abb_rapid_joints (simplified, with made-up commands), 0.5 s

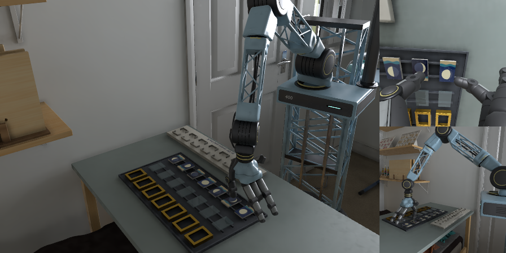R joints 7 48 14 105 -22 30 -53, 703 39 61, -1 -1 -100, 27 96 -1, 66, tips 0 -54 175, 30 125 157, 0 35 163, -30 125 157. Torso joints 578. Base. Camera 1634 594 882, -68 -59 -43, -64 77 -3
MoveAbsJ [7.1,47.8,13.9,105.5,-21.7,29.7,-52.9], v10, fine, tool0;
g_MoveTo 66.2;
Set_thumb [0.0,-54.1,175.5];
Set_index [30.3,124.6,156.8];
Set_middle [0.0,35.3,162.7];
Set_ring [-30.3,124.6,156.8];
Set_torso [577.5];
Set_base [0.0,0.0,0.0];

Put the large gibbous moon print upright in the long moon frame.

MoveAbsJ [6.8,49.1,13.6,105.2,-21.8,28.3,-52.5], v30, fine, tool0;
g_MoveTo 43.2;
Set_thumb [0.0,-34.9,160.7];
Set_index [30.3,124.7,156.7];
Set_middle [0.0,30.2,159.4];
Set_ring [-30.3,124.7,156.7];
